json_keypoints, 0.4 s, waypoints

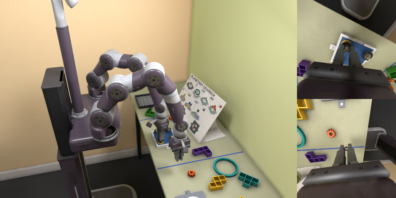R 409 -279 121, 0 0 -100, -99 -12 0, 12. L 384 -29 60, -1 1 -100, -24 97 1, 20. Base. Camera 67 -1142 1040, 18 83 -52, 97 -23 -2
{"right": {"points": [408.9, -279.6, 241.0, 424.5, -277.1, 121.0, 392.9, -281.0, 121.0]}, "left": {"points": [384.5, -30.0, 179.6, 379.1, -9.8, 59.8, 388.5, -48.5, 59.5]}, "base": [0.0, 0.0, 0.000]}

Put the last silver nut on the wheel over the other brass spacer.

{"right": {"points": [408.9, -279.5, 241.0, 418.7, -277.8, 121.0, 398.7, -280.3, 121.0]}, "left": {"points": [384.9, -29.6, 180.1, 366.4, -20.3, 60.2, 402.4, -37.4, 59.9]}}
